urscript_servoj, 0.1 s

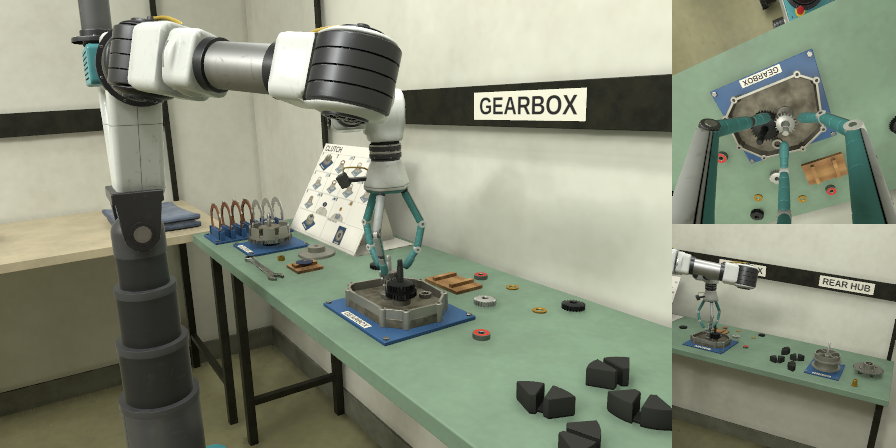R joints 78 67 -94 134 74 -83 29, 424 -255 94, 0 0 -100, 77 64 0, 49, tips 0 -31 200, 27 16 200, -27 16 199. Torso joints 397. Base. Camera -118 -1145 416, 43 88 -22, 89 -45 -6
servoj([1.3555, 1.1614, -1.6355, 2.3429, 1.3001, -1.4421, 0.5047])
rq_move(184)
set_thumb([0.000, -0.031, 0.200])
set_index([0.027, 0.016, 0.200])
set_middle([-0.027, 0.016, 0.199])
set_torso([0.397])
set_base([0.000, 0.000, 0.0000])

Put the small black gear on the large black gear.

servoj([1.4296, 1.1359, -1.5762, 2.3827, 1.3781, -1.4896, 0.5203])
rq_move(180)
set_thumb([0.000, -0.034, 0.200])
set_index([0.029, 0.017, 0.200])
set_middle([-0.029, 0.017, 0.199])
set_base([0.000, 0.000, -0.0001])
